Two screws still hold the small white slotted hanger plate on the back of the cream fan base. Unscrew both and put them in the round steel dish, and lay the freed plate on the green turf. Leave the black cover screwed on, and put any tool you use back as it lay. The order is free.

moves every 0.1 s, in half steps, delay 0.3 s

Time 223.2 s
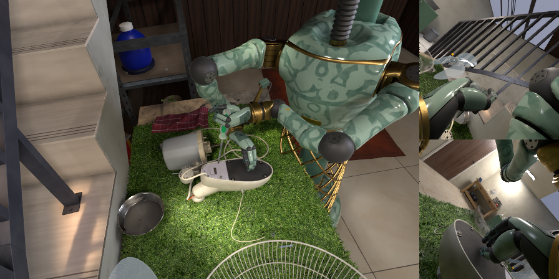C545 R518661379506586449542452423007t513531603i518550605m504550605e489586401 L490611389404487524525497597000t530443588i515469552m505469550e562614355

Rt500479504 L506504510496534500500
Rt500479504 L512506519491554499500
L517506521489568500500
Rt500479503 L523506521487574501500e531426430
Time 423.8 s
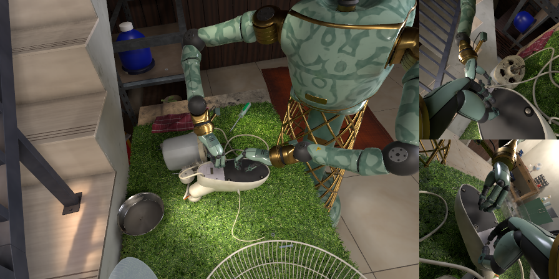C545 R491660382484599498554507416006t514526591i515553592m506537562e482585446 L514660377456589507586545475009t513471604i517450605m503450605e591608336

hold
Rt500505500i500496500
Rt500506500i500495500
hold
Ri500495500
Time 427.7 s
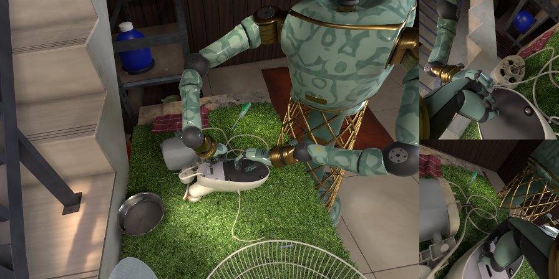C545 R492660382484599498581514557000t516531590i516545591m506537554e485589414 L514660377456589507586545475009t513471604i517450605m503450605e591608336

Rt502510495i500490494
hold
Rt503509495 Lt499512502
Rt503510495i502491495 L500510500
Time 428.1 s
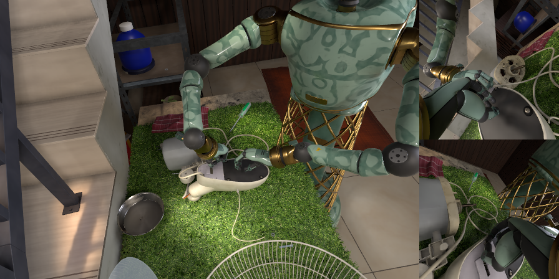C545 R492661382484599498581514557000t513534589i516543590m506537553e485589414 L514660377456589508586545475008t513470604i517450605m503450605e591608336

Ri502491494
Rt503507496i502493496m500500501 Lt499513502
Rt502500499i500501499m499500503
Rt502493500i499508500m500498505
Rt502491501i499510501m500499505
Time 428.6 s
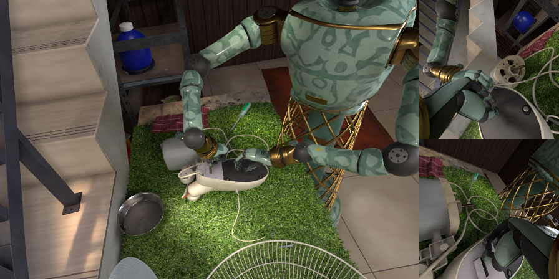C545 R492661382484599498581514557000t513535590i516543591m506537553e485589414 L514661377456589508586545475008t513470604i517450605m503450605e591608337

Rt502491502 Lt499514502
R501500502t501494501m500500502
Rt500498500m499501504 Lt499513502
hold
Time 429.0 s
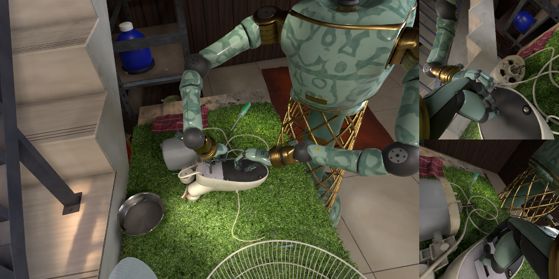C545 R492661382484599498581514557004t515527590i515552592m506536559e485589414 L514660377456589508586545475008t513470604i517450605m503450605e591608336

Rt500501500
Rm500500501
Lt499513503
hold
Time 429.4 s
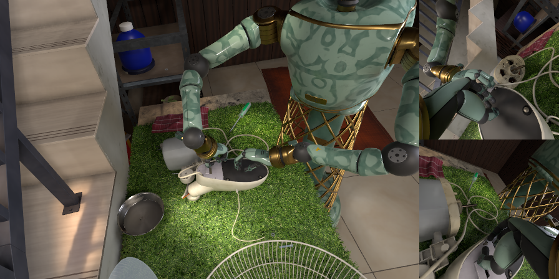C545 R492661382484599498581514557007t515526590i515553592m505537562e485589414 L514660377456589508586545475008t513471604i517450605m503450605e591608336

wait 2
R500500500498506501500
R498500501498514501500
R499500503497520499500
R499500503496524500500 L500508500
R496500501496526500500
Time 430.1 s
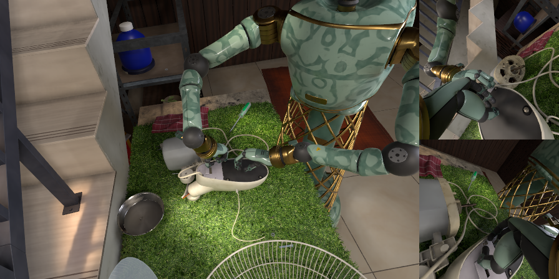C545 R492661382484599498584515553007t515526590i515553592m505537562e484589415 L514660377456589508586545475008t513470604i517450605m503450605e591608336

R496500501496526500500 L502510499t499514502
R498500501496522500500 L502510499
R500498500498516501500
R500498500498508501500
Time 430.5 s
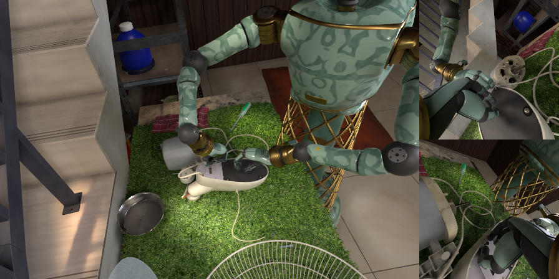C545 R491661382484599498592516535007t515526590i515553592m505537562e483589419 L514660377456589507586545475009t513471605i517450605m503450605e591608336

hold
hold
Rt500503500i500495500 Lt500513501
Rt500504500
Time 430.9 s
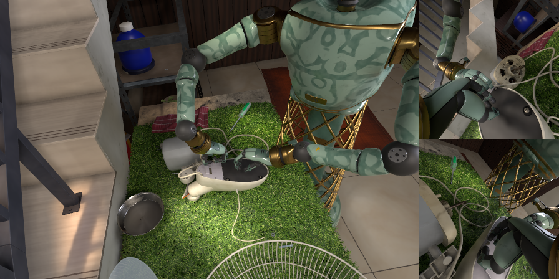C545 R491660382484599498595516528007t515526590i515553592m505537562e482588421 L514660378456589507586545475009t512471605i517450605m503450605e591608336

R503502501i501495500
Rt500503500i501494500 Lt500513502
Rt500502500i501495500
Rt500502500i501495499
Rt500499500i500499499 L502510499
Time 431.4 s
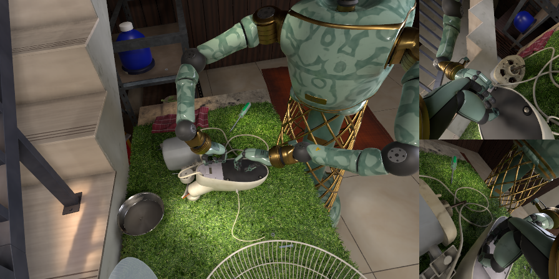C545 R491661382484599498595516528001t515529590i515549592m505537562e482588421 L514660377456589507586545475009t513471603i517450605m503450605e591608336

Rt500501499i500497498m500500499 Lt500512503
Rm500500497
Rt500502499
Rm500500497
Rm500500498
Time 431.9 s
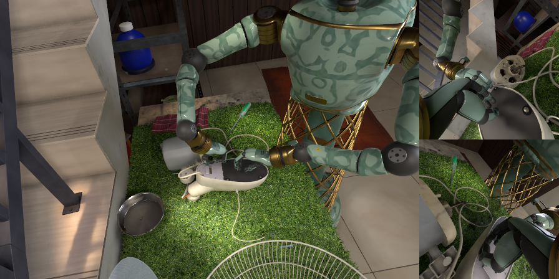C545 R491661383484599498595516528000t515530590i516546592m505537561e482588421 L514661377456589507586545475009t513471604i517450605m503450605e591608337

Rm500500498
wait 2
R500498500
hold
R501496502
R501496502
hold
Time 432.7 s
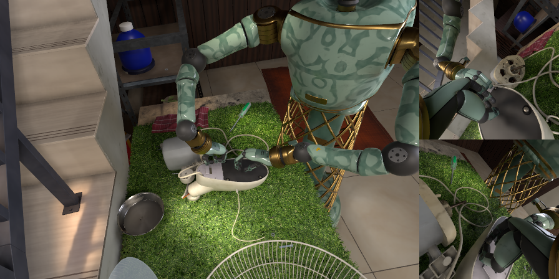C545 R491660382484599498595516528000t515530590i516546592m505537558e482588421 L514660377456589507586545475008t513470604i517450605m503450605e591608336

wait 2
Lt500514503
Ri501496498m500500499
R501498502
R501496502
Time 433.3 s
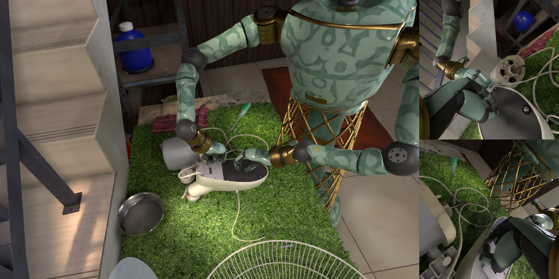C545 R491660383484599498595516528000t515530590i516546592m505537558e482588421 L514660377456589507586545475008t513470604i517450605m503450605e591608336

R501498502t500502499m500500499 L500508500
Rt500503499
Rt500502499 L502510499
hold
hold
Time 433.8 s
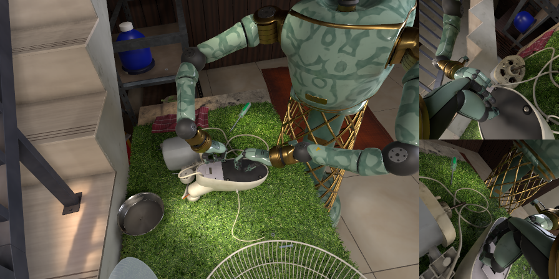C545 R491659383484599498595516528000t515531590i516544591m505537556e482588421 L514660377456589507586545475009t513471605i517450605m503450605e591608336

R503502501 Lt499514502
R504502500m500500501
Ri500498500
Lt499515501
hold
Rt501503499
Ri500498499m500500499
Rt501504499
Rm500501498 L503510501
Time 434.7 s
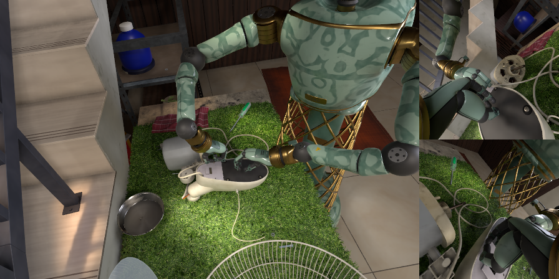C545 R491659383484599498595516528000t515530590i516543591m505537556e482588421 L514660377456589507586545475009t513471604i517450605m503450605e591608336

Lt499514503
hold
R502500499m500500499 Lt500513503
hold
R502498499
L502510499
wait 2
R504498499t501502499
R503498497m500500501
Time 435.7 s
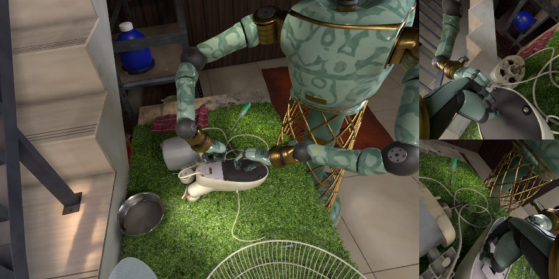C545 R491659383484599498595516528000t515531590i516544592m505537554e482587421 L514660378456589507586545475009t512471604i517450605m503450605e591608336

R503496497t501503499 Lt501514502
hold
Rt501504499i501496498m500500499 L502510499
Rt501504498 Lt501513503
hold
Lt501513503
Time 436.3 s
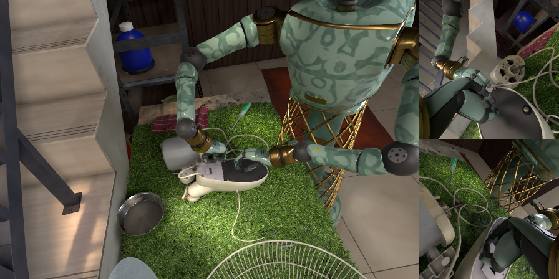C545 R491659382484599498595516528000t515531590i516544592m505537555e482587421 L514660377456589507586545475009t512471604i517450605m503450605e591608336

R503500501
hold
R503498501
R502494499
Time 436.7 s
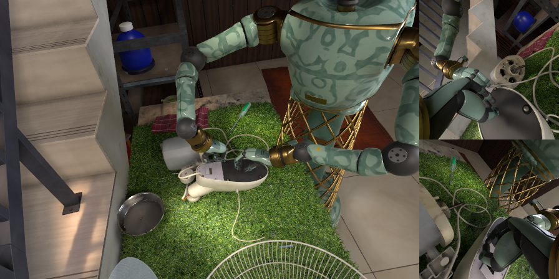C545 R491659382484599498595516528000t516530591i516543592m505537554e482587421 L514660377456589507586545475008t513470604i517450605m503450605e591608336

R502490499
R503488501t499503499i500497498m500500501
R503488503m500500502
R503486503t500503499
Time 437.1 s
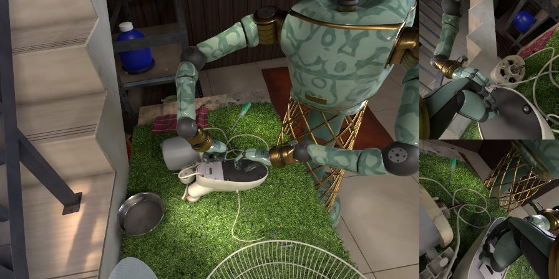C545 R491658382484599498595516528000t516531590i516543592m505537554e482587421 L514660377456589507586545475008t513470604i517450605m503450605e591608336

R504486500m500500502 Lt500514502
R504486499e500502500
hold
R501498502
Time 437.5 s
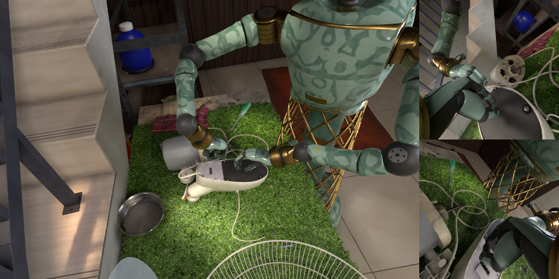C545 R492655383484599498595516528000t515531591i516544592m505537556e481585422 L514660377456589507586545475008t513470604i517450605m503450605e591608336

Lt500515502
hold
R502498499500502500500 L502508499
R497492499500512494500 L502502499
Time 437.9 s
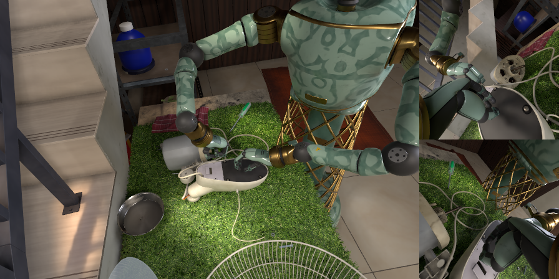C545 R492653382484599498595516528000t515531591i516544592m505537556e481585423 L514660377456589507586545475009t513471604i517450605m503450605e591608337

R490484495501524487500 L502494499
R479476491499540481500 L504482499t500512502
R468472484497554480500 L509470495t500507501
R462474478498562484500 L515456484t500494500e497454469
R458478473498566488500 L523446472t500489499e502436461
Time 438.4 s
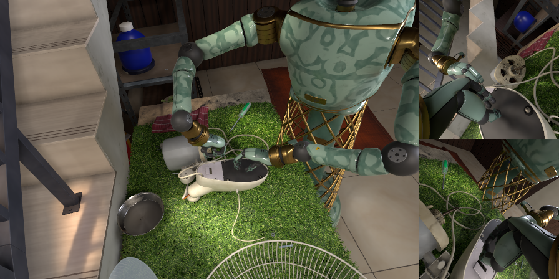C545 R490651382491600500598509515000t515531591i516544592m505537556e481585425 L514659377456590507586544475018t513480606i517450605m503450605e591606335

R455482472496566491500 L534442459501500502500t500489498e515422456
R453484471496564495500 L543442451e525416458
R452488469495564498500 L552450446t500496499e542422465
R453490471492566497500t500503499 L560460443
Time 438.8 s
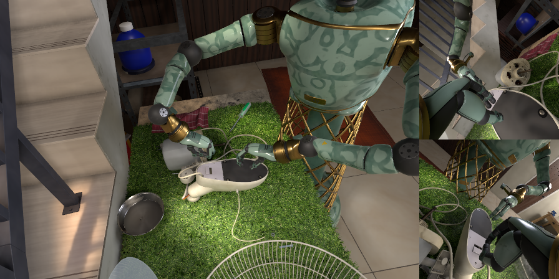C545 R481645376503600499594497467000t515531591i516544592m505537556e480584427 L517649372456589507586545475015t513477606i517450605m503450605e593593327

R451496474492566497500i501496497 L566470443
R450500476491564499500t500504498 L572476442
R452506480490564502500i501495497m500500499 L574482442
R450512481490566502500m500500498 L572486442
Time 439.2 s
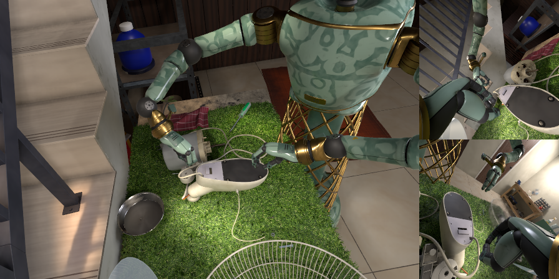C545 R469643369505600492567491426000t515531591i516544592m505537556e480584430 L529638360455589508585545475010t513472605i517450605m503450605e607580321

R449516483488564502500 L573486444
R449520485487564505500e504518509 L575486444
R449522483487564505500 L576488441
R450524483487564505500 L576488441
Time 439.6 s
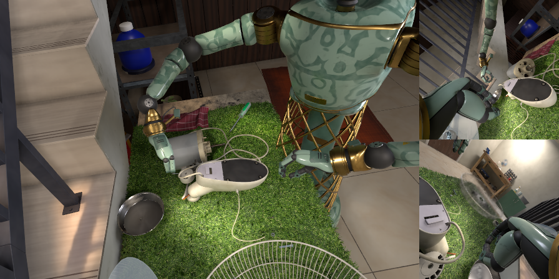C545 R457645364500599484523484404000t515531590i516544592m505537555e480585434 L544634347455589508585546475009t513471605i517450605m503450605e632579324

R450530481487566505500 L574486442
R450534481486564503500 L572484442
R454534479487554501500 L572484442
R458532480491544499500 L569486446
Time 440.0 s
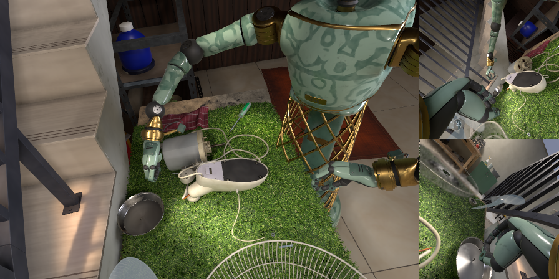C545 R445650360488597478475475406000t515531590i516544592m505537555e481587431 L561631334455589507586545475009t513471605i517450605m503450605e649579335

R470526484496530500500 L556488457
R486520491497518499500 L541492472
R497514497497510499500 L522496485
hold
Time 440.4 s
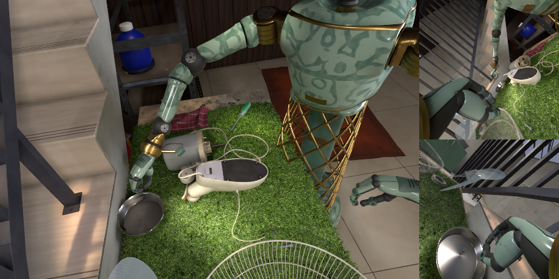C545 R434657356479595476442468425000t515531590i516544592m505537555e484591417 L576627322455589508586545475009t513471605i517450605m503450605e654575340

hold
R503498503
hold
hold
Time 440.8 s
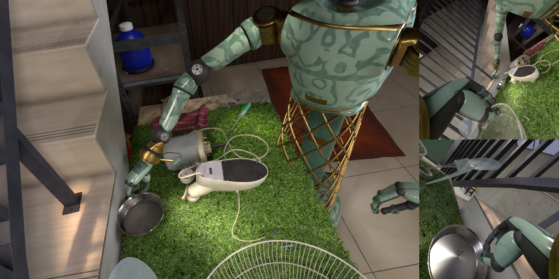C545 R432660355478595476437468430000t515531590i516544592m505537555e486594415 L580626319455589508586545475009t513471605i517450605m503450605e654575340

L499500503
hold
L500500504
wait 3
R503502503 L501504502
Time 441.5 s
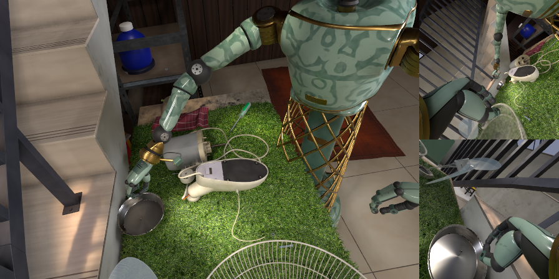C545 R432660355478595476437468429000t515531590i516544592m505537555e486594415 L580626319455589507586545475009t513471605i517450605m503450605e654575340

R503514503e505520496 L501516502e497518497
R503530503e503536497 L501532502e497534497
R501544502e509554495 L500544500e496544495
R501548502e512562493 L498550501e495546493
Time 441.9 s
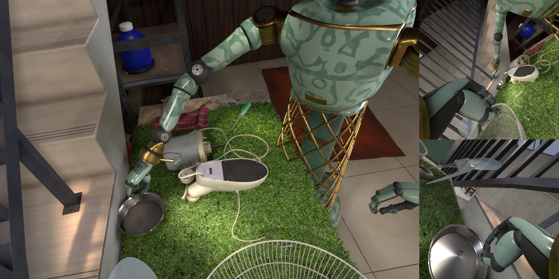C545 R433661355478595476437468429000t515531590i516544592m505537555e486596415 L580628319455589508586545475009t513471605i517450605m503450605e654576340

R503544503e507552495 L501546502e496544495
R503540503e505546496 L501540504e497542499
R503536503e503544497 L501540504e497542499
R503532503e499536498 L501536502e497540499
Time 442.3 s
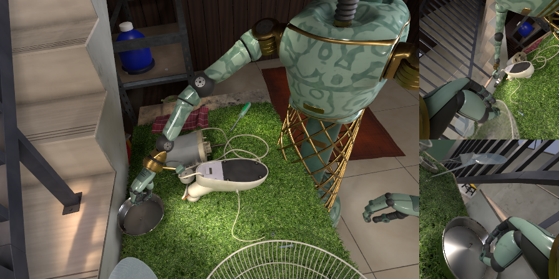C545 R433672355478595476437468429000t515531590i516544592m505537555e488607415 L579638319455589508586545475009t513471605i517450605m503450605e654585339

R503522503e489518500 L500524500e500536500
Re491504499 Le500520500
hold
R503498503
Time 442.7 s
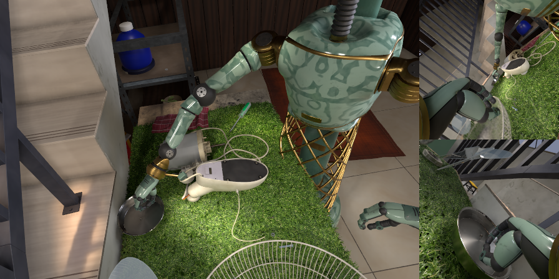C545 R433679355478595476437468429000t515531590i516544592m505537555e487614415 L579646319455589507586545475009t513471605i517450605m503450605e654594340

hold
hold
R503502501
R503506501
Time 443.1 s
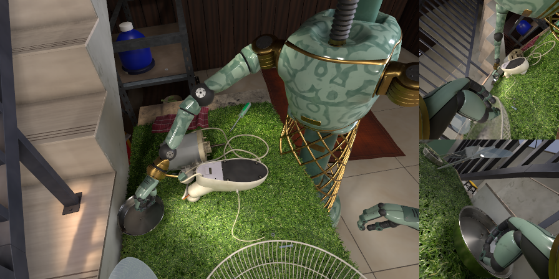C545 R432679355478595476437468429000t515531591i516544592m505537555e486614415 L580646319455589507586545475009t513471605i517450605m503450605e654594340

R503506503
R503504503
hold
hold
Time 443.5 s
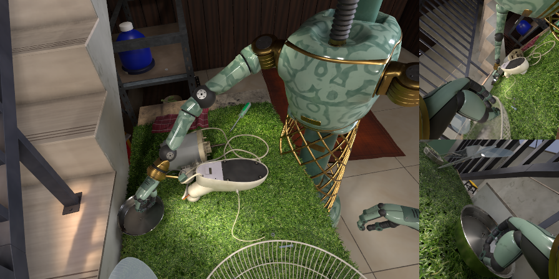C545 R432680355478595476437468429000t515531590i516544592m505537555e487616415 L580646319455589508586545475009t513471605i517450605m503450605e654594340

hold
R503500503 L499500503
hold
R503498503
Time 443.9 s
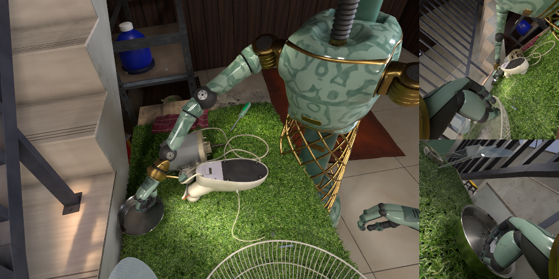C545 R432680355478595476437468429000t515531590i516544592m505537555e488617415 L580646319455589508586545475009t513471605i517450605m503450605e654594340

R501498504
hold
hold
hold
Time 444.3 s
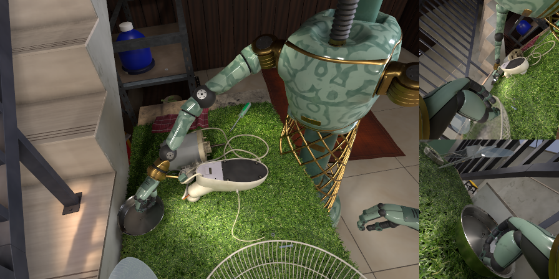C545 R432680355478595476437468429000t515531590i516544592m505537555e487616415 L579646319455589508586545475009t513471605i517450605m503450605e654594340

hold
R503498503
R504498505
hold
hold
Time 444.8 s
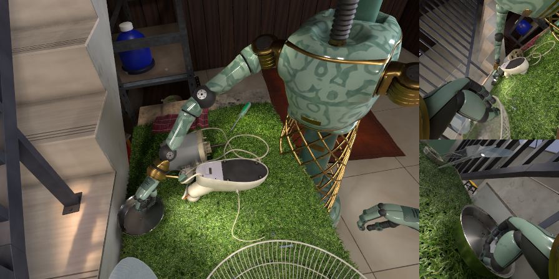C545 R432680355478595476437468429000t515531590i516544592m505537555e487616415 L580646319455589508586545475009t513471605i517450605m503450605e654594340

Rt499504499i501495496
hold
Rt500502499i501497498
Rt501500500i500499500
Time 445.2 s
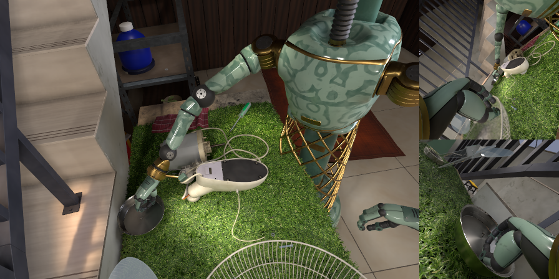C545 R432680355478595476437468429000t515531591i516544592m505537555e487615415 L580646319455589507586545475009t513471605i517450605m503450605e654594340

Rt500498500i500501500
Rt500497500i499503500
Rt500495500i499505500
Rt500491500i499511500m500500502
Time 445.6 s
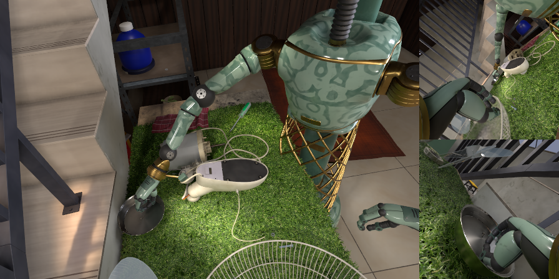C545 R433680355478595476437468429000t515530591i516544592m505537555e487615415 L579646319455589508586545475009t513471605i517450605m503450605e654594340

Rt499489500m500501503
Rt499489501i499507499m500500505
Rt499492500m500500505
Rt499495500
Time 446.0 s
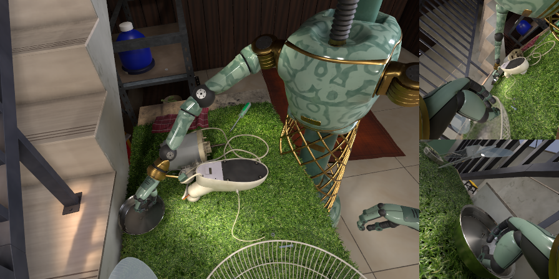C545 R432680355478595476437468429009t515523590i515553592m505537556e487615415 L579646319455589508586545475009t513471605i517450605m503450605e654594340

Rm500499503
R503498503t499499499
Rt499500499
Rt499501499m500500501
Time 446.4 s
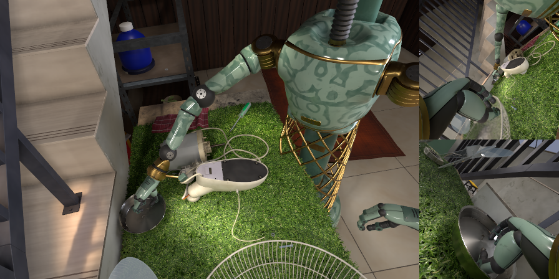C545 R433680355478595476437468429017t514517590i514556591m505537561e487615415 L580646319455589508586545475009t513471605i517450605m503450605e654594340

Rt500502499
Rt500504500
Rt501506500
hold
Rt500501501i500498500
R502494499t501503501i501497500
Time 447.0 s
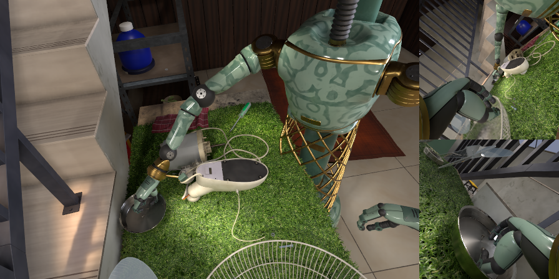C545 R433680355478595476437468429013t514520589i514556591m505536562e487615415 L579646319455589508586545475009t513471605i517450605m503450605e654594340

R500486496i500497500
R502466493t500504500i500498500
R504448494t500501499i500498499m500500499
R512440498500498500500t500502500i500499500m500501500
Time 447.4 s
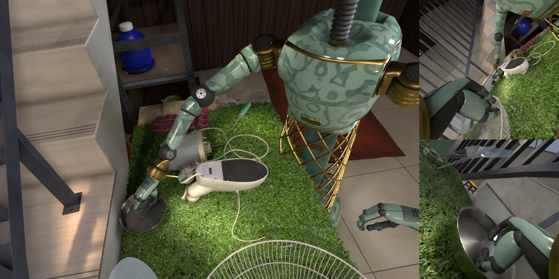C545 R432679355478595476437468429009t514524590i515554592m505536562e486614415 L579646319455589508586545475009t513471605i517450605m503450605e654594340

R541436495501494497500t500500499i500498499
R570436492505490496500t500502499i500496499m500500498
R586446490507488495500t500499500i500499500m499500500
R596456487507486495500t500500501i500501501
